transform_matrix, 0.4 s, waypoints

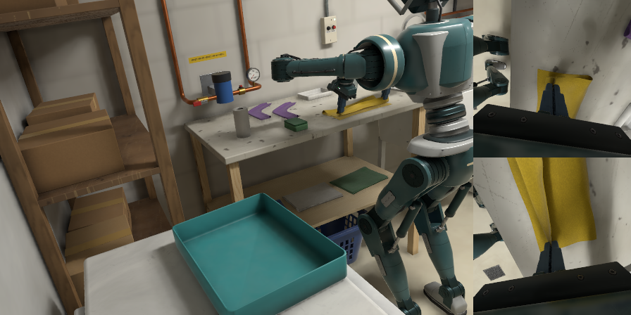R 365 -112 919, 27 -1 -96, 96 -1 27, 2. L 354 137 918, 27 0 -96, 96 0 27, 2. Base. Camera -939 1079 1390, 88 -30 -38, -37 -92 -14
right matrix: 0.007 0.962 0.274 0.365 1.000 -0.006 -0.006 -0.112 -0.004 0.274 -0.962 0.919; gripper: 0.002
left matrix: 0.005 0.962 0.272 0.354 1.000 -0.004 -0.005 0.137 -0.004 0.272 -0.962 0.918; gripper: 0.002
base: 0.000 0.000 0.000

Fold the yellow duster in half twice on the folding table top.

right matrix: 0.007 0.894 0.447 0.355 1.000 -0.003 -0.012 -0.115 -0.009 0.447 -0.894 0.909; gripper: 0.003
left matrix: 0.004 0.896 0.445 0.345 1.000 -0.002 -0.006 0.138 -0.005 0.445 -0.896 0.908; gripper: 0.005
